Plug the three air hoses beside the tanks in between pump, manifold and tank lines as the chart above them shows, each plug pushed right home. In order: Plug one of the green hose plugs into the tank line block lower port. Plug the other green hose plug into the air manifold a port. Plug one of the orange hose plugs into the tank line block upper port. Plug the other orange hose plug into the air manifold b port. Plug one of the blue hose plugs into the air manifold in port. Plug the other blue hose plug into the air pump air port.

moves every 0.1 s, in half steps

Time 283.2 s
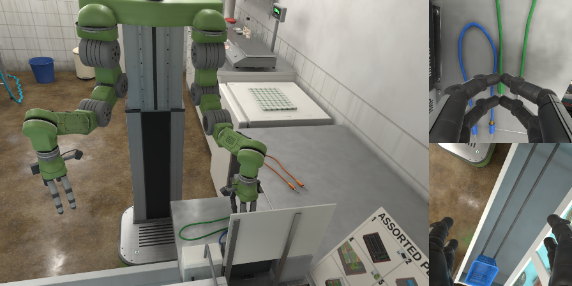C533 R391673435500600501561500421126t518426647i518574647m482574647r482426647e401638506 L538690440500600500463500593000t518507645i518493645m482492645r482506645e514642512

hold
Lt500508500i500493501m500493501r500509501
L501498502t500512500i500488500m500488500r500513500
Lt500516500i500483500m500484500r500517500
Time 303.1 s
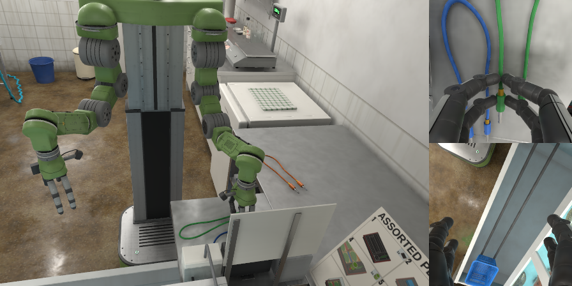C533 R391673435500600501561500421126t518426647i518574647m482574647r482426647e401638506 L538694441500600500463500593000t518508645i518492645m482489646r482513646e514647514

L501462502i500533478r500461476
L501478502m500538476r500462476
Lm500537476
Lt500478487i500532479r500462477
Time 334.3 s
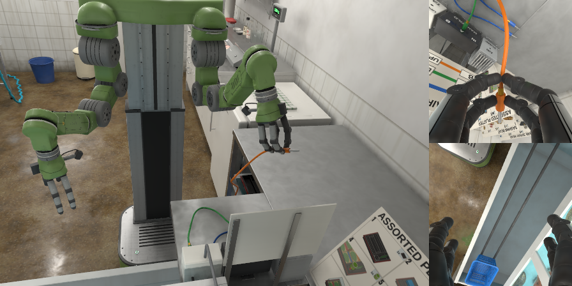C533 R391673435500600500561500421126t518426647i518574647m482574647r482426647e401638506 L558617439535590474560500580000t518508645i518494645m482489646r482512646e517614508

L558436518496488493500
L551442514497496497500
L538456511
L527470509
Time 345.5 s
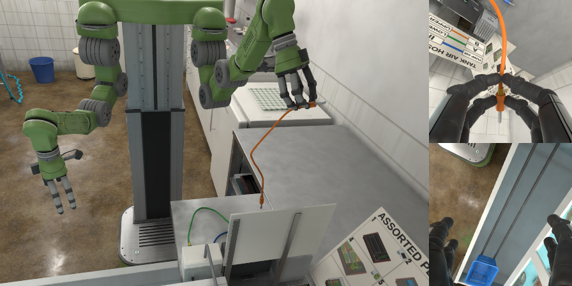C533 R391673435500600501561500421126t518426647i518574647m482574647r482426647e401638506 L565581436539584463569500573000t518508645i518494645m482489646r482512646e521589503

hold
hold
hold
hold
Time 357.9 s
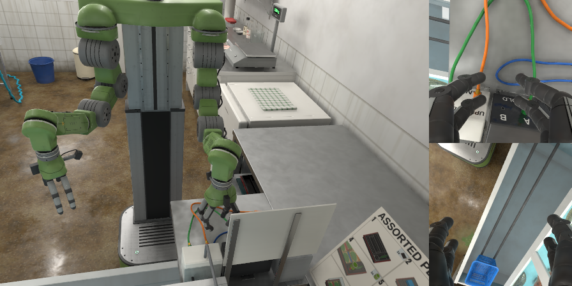C533 R390673435500600501561500421126t518426647i518574647m482574647r482426647e401638506 L519680423501600497590501544040t518528646i518472647m482472646r482528646e509642498

L582508578504432501500
L580510576504430501500
L579514575502430501500
L579518575502432499500
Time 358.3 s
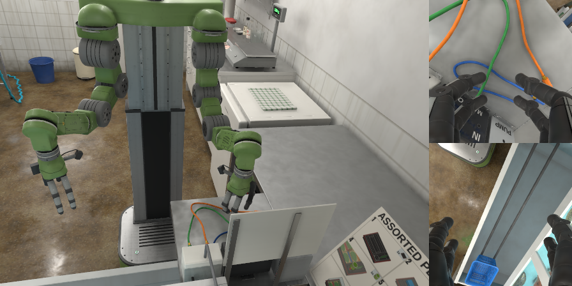C533 R391673435500600501561500421126t518426647i518574647m482574647r482426647e401638506 L536682439500600498557501582039t518528646i518472647m482473646r482528646e514647509

L577522573502436499500
L571526568502442499500
L558526557502454501500
L542522543502470499500
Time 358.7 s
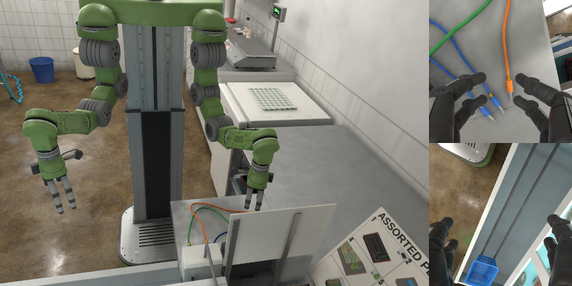C533 R391673435500600501561500421126t518426647i518574647m482574647r482426647e401638506 L551687453500600499518501598039t518528646i518472647m482473646r482528646e518653518

L523512523502484499500
hold
hold
L499498502
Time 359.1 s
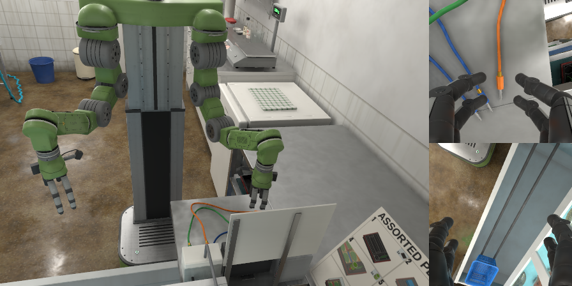C533 R391673435500600501561500421126t518426647i518574647m482574647r482426647e401638506 L554689456500600500511500599039t518528646i518472647m482473646r482528646e519654519

L499500502t500498500i500503500m500502500r500498500
L497512503499498498500t500496500i500505500m500504500r500495500
L492528502499494498500t500496500i500505500e493514506
L490546501500492500500t500496500i500505500m500504500r500496500e492516510
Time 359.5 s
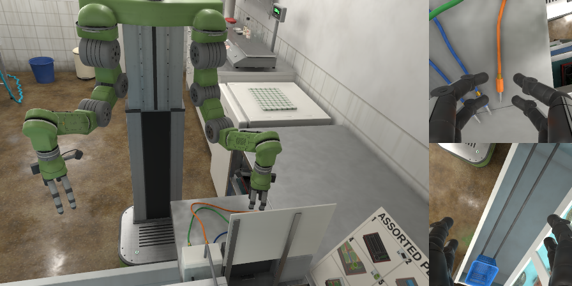C533 R391673435500600501561500421126t518426647i518574647m482574647r482426647e401638506 L553692456501600500509500600032t518524646i518476647m482476646r482524646e518656520

L492558500500490500500t500496500i500505500m500504500r500496500e492522510
L494548502t500496500i500505500m500504500r500496500
L496530501t500496500i500505500m500504500r500496500
L498512501t500496500i500505500m500504500r500496500
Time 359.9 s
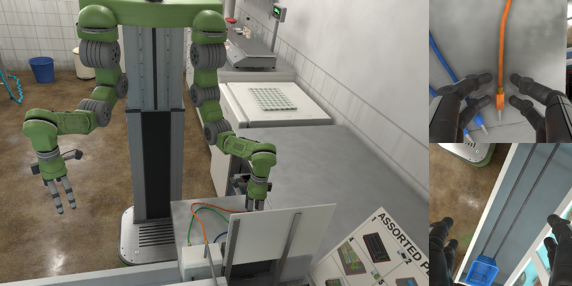C533 R391673435500600501561500421126t518426647i518574647m482574647r482426647e401638506 L552702456501600500504500600021t518519646i518482647m482480646r482520646e517660521

L501502502t500496500i500505500m500504500r500496500
Lt500496500i500505500m500504500r500496500
Lt500496500i500505500m500504500r500496500
Lt500496500i500504500m500504500r500496500
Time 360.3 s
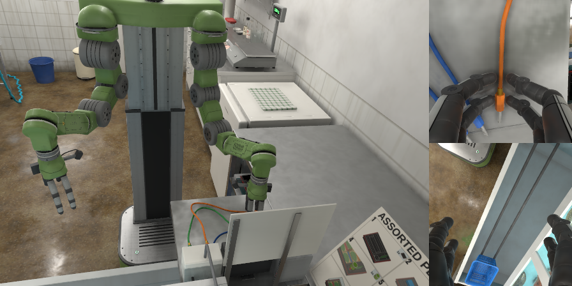C533 R391673435500600501561500421126t518426647i518574647m482574647r482426647e401638506 L552702456501600500504500600011t518514646i518488647m482485646r482515646e517660522

Lt500496500m500504500r500496500
Lt500501500m500501500r500499500
Lt500493496i500513494m500513494r500486494
Lt500483491i500527485m500527485r500472485
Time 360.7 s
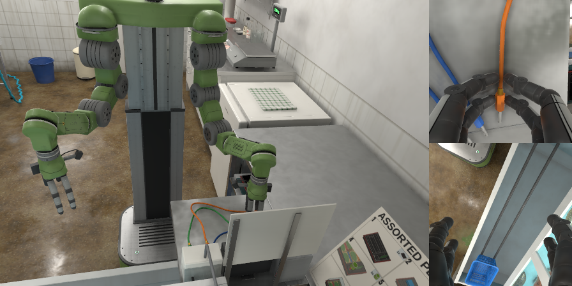C533 R391673435500600501561500421126t518426647i518574647m482574647r482426647e401638506 L552702456501600500504500600003t518511645i518492646m482487646r482513646e517660522

Lt500473484i500537473m500540474r500460473
Lt500467478i500543464m500546465r500453463
hold
L499488502t500469479i500541466m500544467r500455465
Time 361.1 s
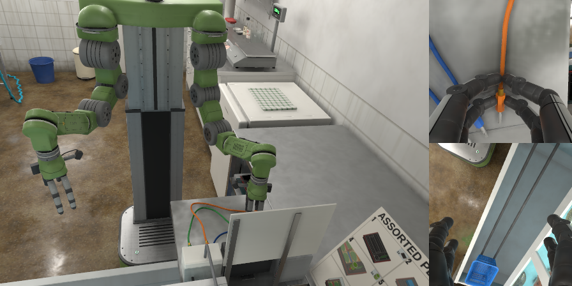C533 R391673435500600501561500421126t518426647i518574647m482574647r482426647e401638506 L552702456501600500504500600000t518509645i518494645m482489645r482512646e517660522

L499476502t500470480i500540468m500543469r500456467
L501462502t500471481i500539469m500542470r500457469
L500454500t500472482i500538470m500541471r500458470
L501454502i500538471m500541472
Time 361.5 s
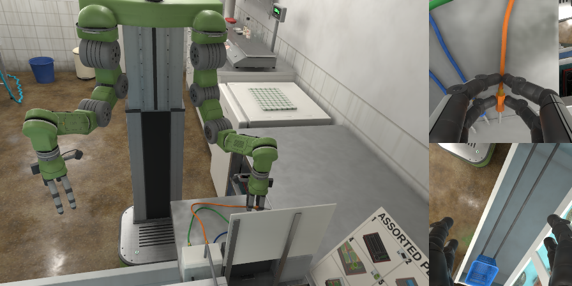C533 R391673435500600501561500421126t518426647i518574647m482574647r482426647e401638506 L552695456501600500504500600000t518509645i518494645m482489645r482512646e517657521

L499462502m500540472e500470494
L501478502
L499492502i500537472m500540473r500459471
Lt500473483
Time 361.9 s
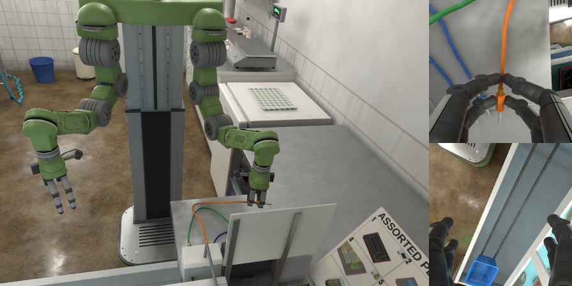C533 R391673435500600501561500421126t518426647i518574647m482574647r482426647e401638506 L552690456501600500505500600000t518509645i518494645m482489645r482512646e517653520

hold
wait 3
L499500502
hold
L498498501
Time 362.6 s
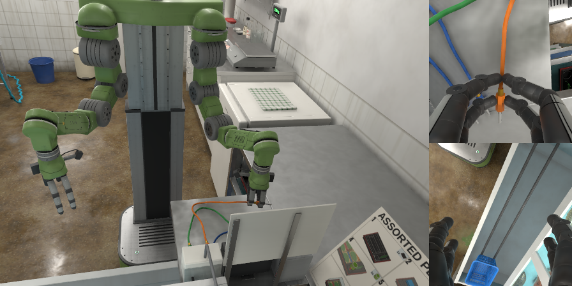C533 R391673435500600501561500421126t518426647i518574647m482574647r482426647e401638506 L552690456501600500505500600000t518509645i518494645m482489645r482512646e517653520

hold
L499498502
L499498502t500470480i500540468m500543469r500456467
L492494494500510500500t500468478i500542464m500545466r500454464
L481488484500524500500m500545465r500454463
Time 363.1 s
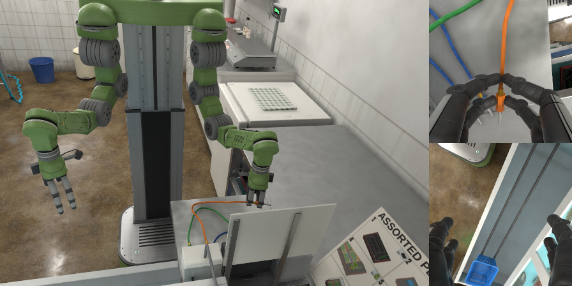C533 R391673435500600501561500421126t518426647i518574647m482574647r482426647e401638506 L551690455501600500510500600000t518509645i518494645m482489645r482512646e517652520

L473486474500538500500
L467488469500548500500
L465490468500554500500
L465492468498558501500
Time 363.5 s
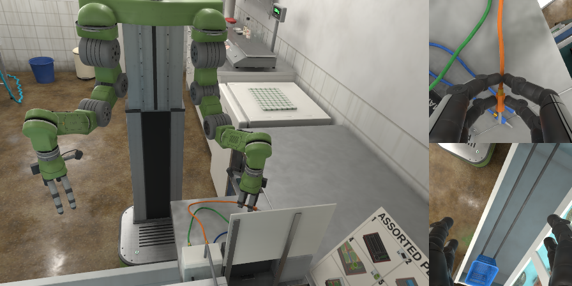C533 R391673435500600501561500421126t518426647i518574647m482574647r482426647e401638506 L544687448501600500545499589000t518509645i518494645m482489645r482512646e516649516

L465494468498558501500
L465496470498558501500
L465496468498558501500
L465498468498558501500
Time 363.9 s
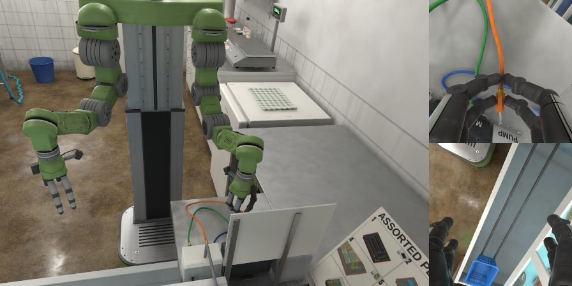C533 R391673435500600501561500421126t518426647i518574647m482574647r482426647e401638506 L536687440500600499579500562000t518509645i518494645m482489645r482512646e514647512

L464498466498558501500
L462500464500558500500
L456502460499550498500
L454506456498538501500
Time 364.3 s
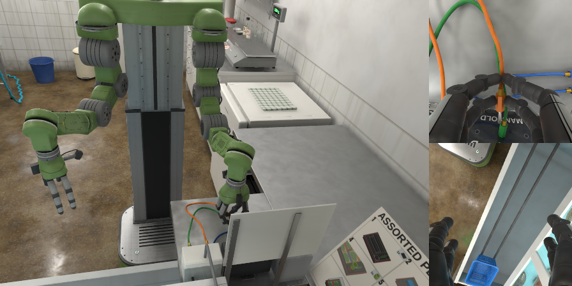C533 R391673435500600501561500421126t518426647i518574647m482574647r482426647e401638506 L529687433501600499596500530000t518509645i518494645m482489645r482512646e512644506

L461512461498520501500
L469516467498506501500
L481512482
hold
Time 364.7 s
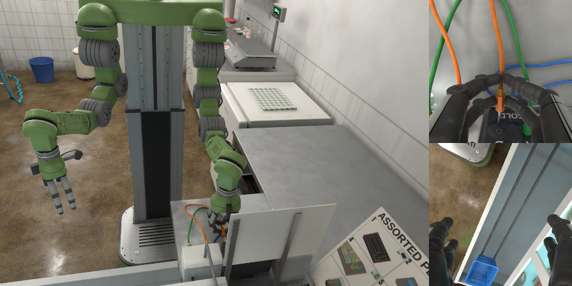C533 R391673435500600501561500421126t518426647i518574647m482574647r482426647e401638506 L522691425500600499598500520000t518509645i518494645m482489645r482512646e510644501

hold
hold
hold
L501500502
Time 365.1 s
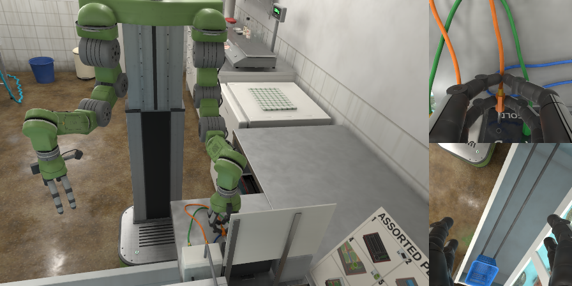C533 R391673435500600501561500421126t518426647i518574647m482574647r482426647e401638506 L522691425500600499598500521000t518509645i518494645m482489645r482512646e510644501

L501500496
L503502489498502499500
L504502483
L504500483
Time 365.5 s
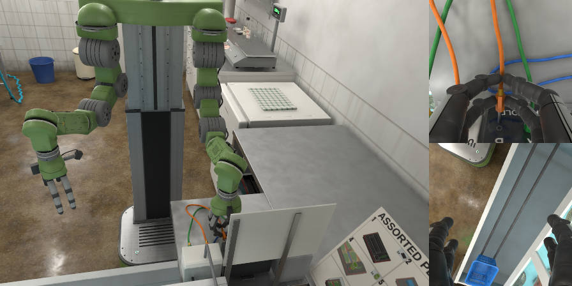C533 R391673435500600501561500421126t518426647i518574647m482574647r482426647e401638506 L522691422501600498598500520000t518509645i518494645m482489645r482512646e510644499

L504496483
L504498484
L504500483
L505498480
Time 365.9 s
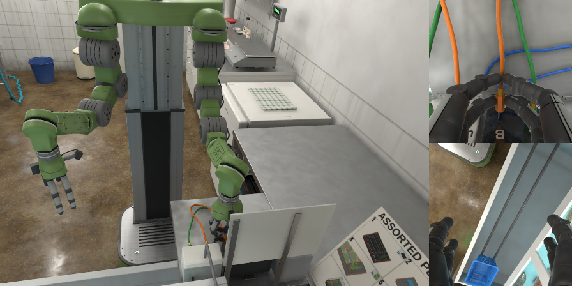C533 R391673435500600501561500421126t518426647i518574647m482574647r482426647e401638506 L523691418501600498598500520000t518509645i518494645m482489645r482512646e510642495

L505498478
L508496473
L508498469
L507500471i500542464
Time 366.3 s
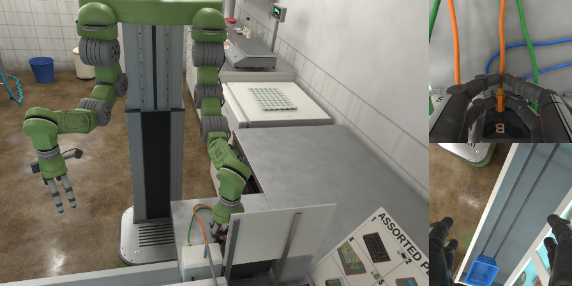C533 R391673436500600500561500421126t518426647i518574647m482574647r482426647e401638506 L524691415500600499598500520000t518509645i518494645m482489645r482512645e511639491

L510498468
L510500466
L508504473
hold
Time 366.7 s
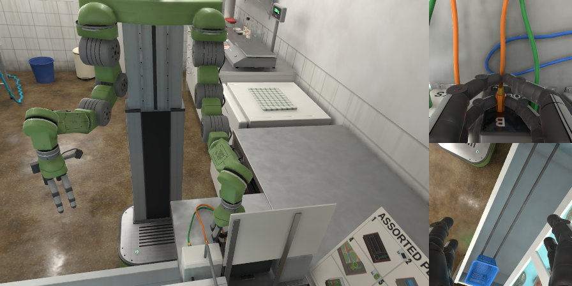C533 R391673436500600500561500421126t518426647i518574647m482574647r482426647e401638506 L524691413500600499598500520000t518509645i518494645m482489644r482512645e512637488

L505500486
L504500493
L502500499
L501500504
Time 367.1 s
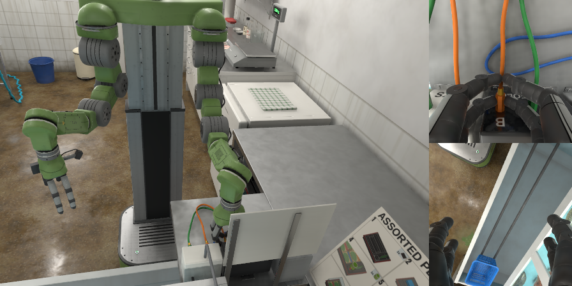C533 R391673435500600501561500421126t518426647i518574647m482574647r482426647e401638506 L524691413501600498598500520000t518509645i518494645m482489645r482512645e511638489

L500500506
hold
hold
Lr500454464
L501500502t500477485i500532476m500536477r500463475
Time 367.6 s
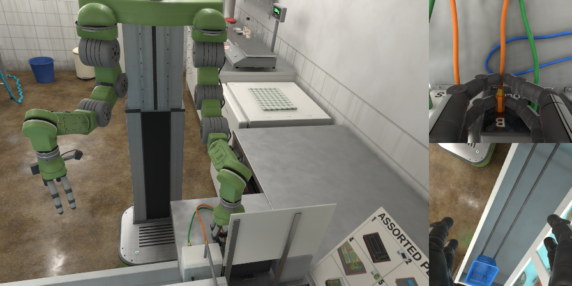C533 R391673435500600501561500421126t518426647i518574647m482574647r482426647e401638506 L524691413501600497598500520000t518509645i518494645m482489645r482512645e511639490

L500500500t500498496i500506494m500510494r500488493
L501496502t500515501i500482501m500488501r500512500
L503476510t500518502i500477502m500483502r500516501
L509454518500496500500t500518503i500476503m500481502r500517501
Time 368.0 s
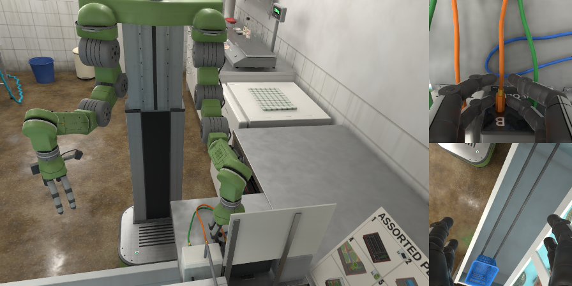C533 R391673435500600501561500421126t518426647i518574647m482574647r482426647e401638506 L524689414501600498598500520023t518521645i518482645m482481645r482520645e511638491

L526450528500476500500t500507501i500489501m500490501r500509501
L544458534500454500500i500498501m500498501r500502501
L555474535502440501500t500499500
L557488531502434501500m500502500
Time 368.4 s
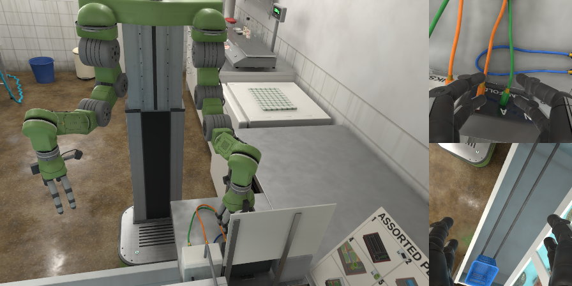C533 R391673435500600501561500421126t518426647i518574647m482574647r482426647e401638506 L531681419501600497591500542041t519528646i518471647m482471647r482529647e515638494

L556498527502432501500r500499500
L555504523502432499500
L553506521502432499500
L551508522500432500500
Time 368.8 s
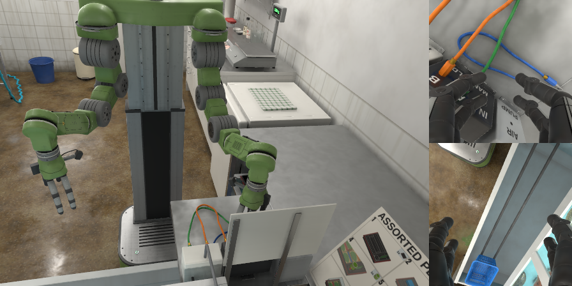C533 R391673435500600501561500421126t518426647i518574647m482574647r482426647e401638506 L544682425501600500554500584039t519528646i518472647m482473646r482528647e520640496

L552508524500432500500
L550510524500432500500
L552512524500432500500
L554514523500432500500
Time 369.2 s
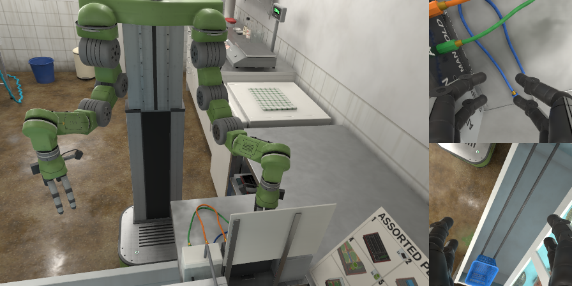C533 R391673435500600501561500421126t518426647i518574647m482574647r482426647e401638506 L555684429501600500505500600039t519528646i518472647m482473646r482528647e525642497

L553516521500436500500
L549518522500442500500
L542514520498454501500
L531512517498466501500
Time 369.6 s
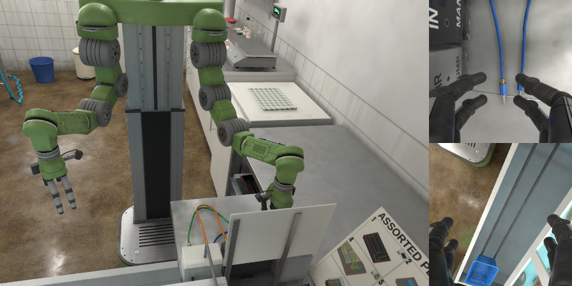C533 R391673435500600501561500421126t518426647i518574647m482574647r482426647e401638506 L566688433500600500463500593039t519528646i518472647m482473646r482528647e530644499

L517506510500482500500
hold
hold
hold
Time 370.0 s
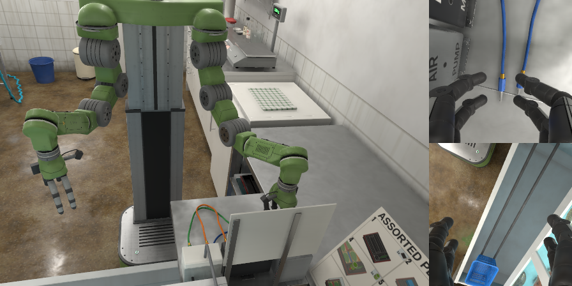C533 R391673435500600501561500421126t518426647i518574647m482574647r482426647e401638506 L568689434500600500456499590039t519528646i518472647m482473646r482528647e531644499

hold
L497512503499502498500t500497500i500504500m500503500r500497500
L495528505499504498500t500495500i500506500m500505500r500494500
L493546506500504500500
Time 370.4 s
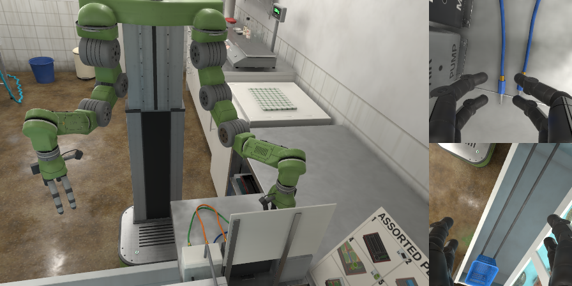C533 R391673435500600501561500421126t518426647i518574647m482574647r482426647e401638506 L568692435500600501457500590034t519525646i518475647m482475646r482525647e530646500

L493554506498504501500t500495500i500506500m500505500r500494500
L495546505t500495500i500506500m500505500r500494500
L497530503t500495500i500506500m500505500r500494500
L498512501t500495500i500506500m500505500r500494500
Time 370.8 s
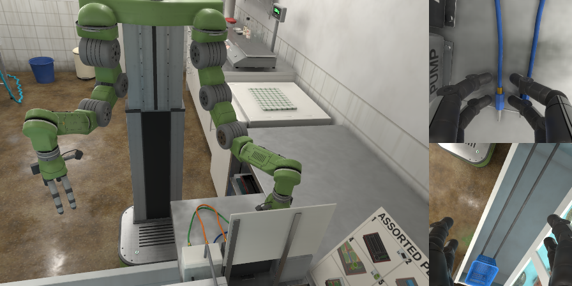C533 R391673435500600501561500421126t518426647i518574647m482574647r482426647e401638506 L567702435500600500459500591021t519519646i518482647m482481646r482518647e529650502

L499502502t500495500i500506500m500505500r500494500
Lt500495500i500506500m500505500r500494500
Lt500495500m500505500r500495500
Lt500498500i500501499m500501500r500498499
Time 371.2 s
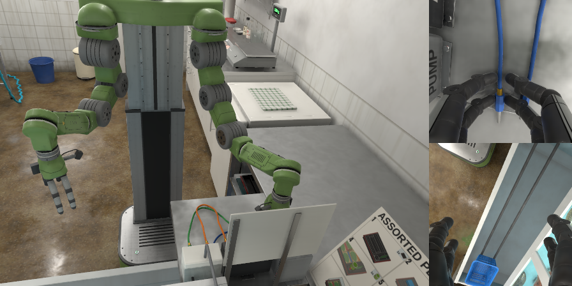C533 R391673435500600501561500421126t518426647i518574647m482574647r482426647e401638506 L567702435500600500459500591008t519513646i518489647m482485647r482513647e529650502

Lt500492497i500514494m500514495r500485494
L501502502500502500500t500482491i500528485m500528486r500471485
Lt500476486i500535477m500538477r500462476
Lt500479488i500531481m500534480r500465479
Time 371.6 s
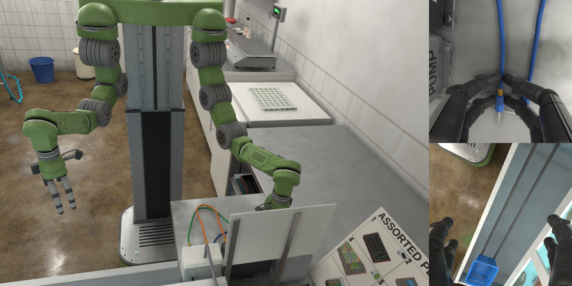C533 R391673435500600501561500421126t518426647i518574647m482574647r482426647e401638506 L567702435500600500460500591000t519509645i518493645m482487646r482512646e529650502

Li500530482m500533481r500466480
Lt500481490i500528483m500532482r500467481
L501498502m500531482
L499488502i500527484m500530483r500468482
L498476501t500482490i500526484
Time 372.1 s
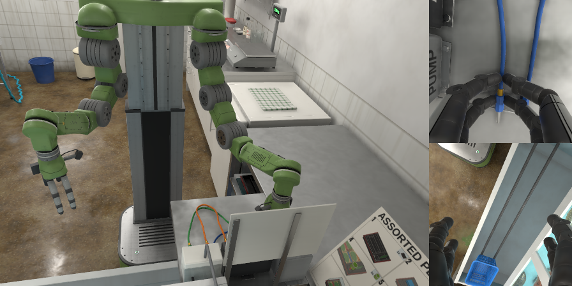C533 R391673435500600501561500421126t518426647i518574647m482574647r482426647e401638506 L567702435500600500460500591000t519509645i518494645m482487646r482511646e529650502

L500462500i500526485m500529484r500469483
L501452502t500483491r500470483
L499454502
L499462502i500525485
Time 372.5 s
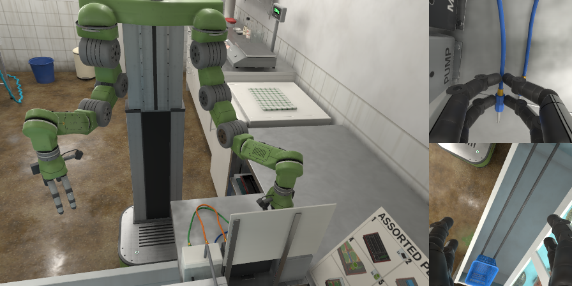C533 R391673435500600501561500421126t518426647i518574647m482574647r482426647e401638506 L567693435500600499460501591000t519509645i518494645m482487646r482512646e529647501

L499478502r500470484
Lm500529485
hold
Lm500528485
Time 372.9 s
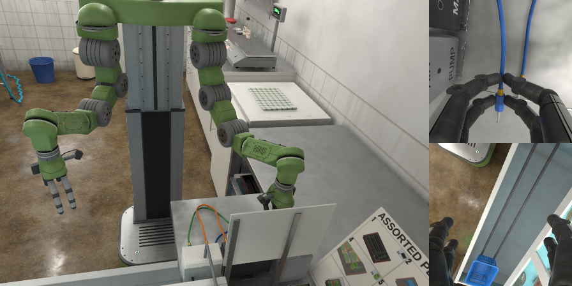C533 R391673435500600501561500421126t518426647i518574647m482574647r482426647e401638506 L567690435500600500460500591000t519509645i518494645m482487646r482512647e530646501

Lt500479488i500530481m500533480r500465479
L495498503500510500500t500469479i500542466m500546465r500453464
L489498505500524500500t500468477i500544463m500548462r500451461
L483498505500538500500t500467477i500544462r500452460
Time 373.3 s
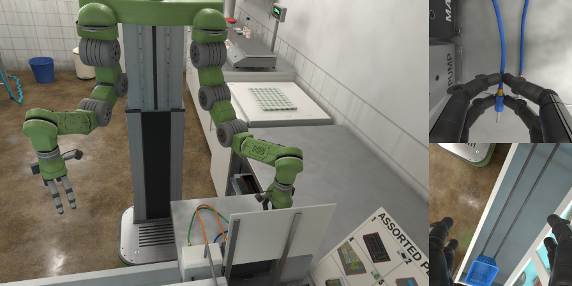C533 R391673435500600501561500421126t518426647i518574647m482574647r482426647e401638506 L566690436500600500471500596000t519509645i518494645m482488646r482511646e529647501

L480498503499546498500
L480498501499550498500
L479498499500554500500
L479498499500556500500
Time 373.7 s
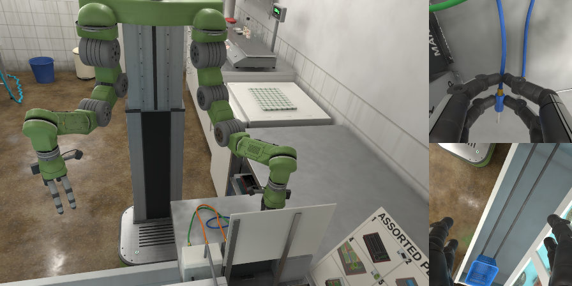C533 R391673435500600501561500421126t518426647i518574647m482574647r482426647e401638506 L561690435501600499509500600000t519509645i518494645m482488646r482511646e527647502

L482498501500556500500
L482498501500554500500
L481498499500554500500
L481500499499556498500
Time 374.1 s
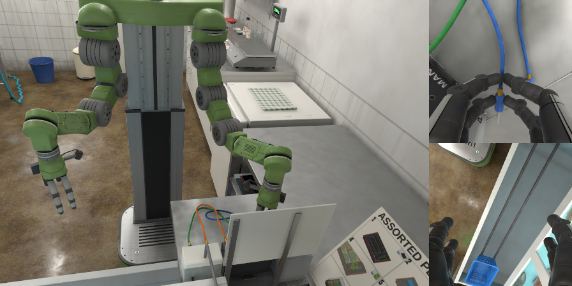C533 R391673435500600501561500421126t518426647i518574647m482574647r482426647e401638506 L557690435501600499549501587000t519509645i518494645m482488646r482511646e525647503

L483500498499556498500
L483498498500554500500
L483496496500554500500
L481498497500556500500
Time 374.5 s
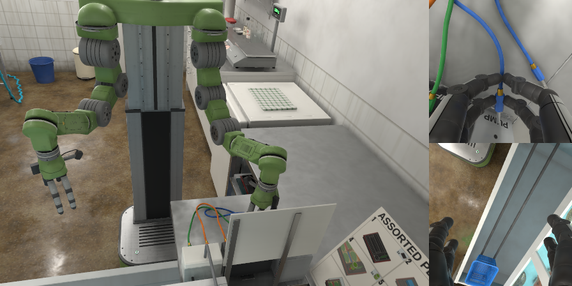C533 R391673435500600501561500421126t518426647i518574647m482574647r482426647e401638506 L554690434501600498580500560000t519509645i518495645m482488646r482511646e523647503

L480498495498556501500
L480500495498552501500
L480498493499544498500
L477498490499530498500
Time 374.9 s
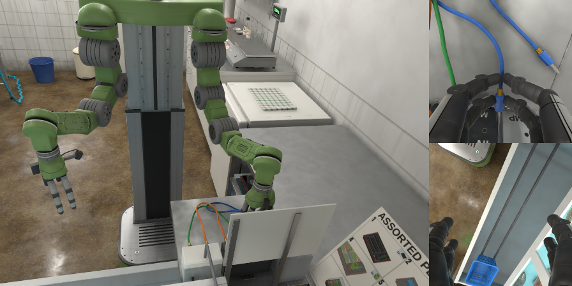C533 R391673435500600501561500421126t518426647i518574647m482574647r482426647e401638506 L549690432501600497596500528000t519509645i518495645m482488646r482511646e521646503

L474498488500516500500
L483498492
L493498498498502501500
hold
